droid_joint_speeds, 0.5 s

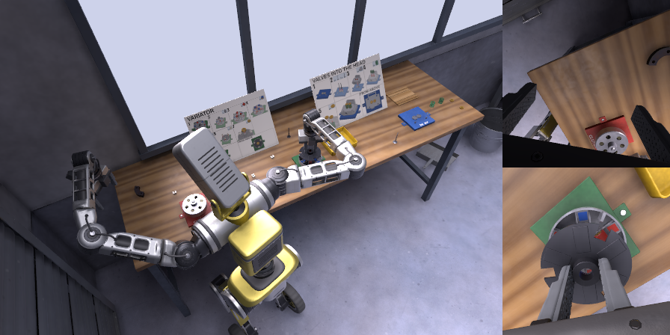R joints 88 125 -81 117 -85 97 33, 172 -538 111, -1 0 -100, -66 -75 0, 29. L joints 131 46 -113 77 -65 104 -114, 471 308 286, 0 0 -100, 61 -80 0, 110. Torso joints 343. Base. Camera -576 327 1371, 53 -36 -77, -65 -75 -9

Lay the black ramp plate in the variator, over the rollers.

[-0.02, -0.02, -0.09, -0.05, -0.04, -0.10, -0.04, 0.82, 0.00, 0.00, 0.00, 0.00, 0.00, 0.00, 0.00, 0.00, 0.000, 0.000, 0.000, 0.000]
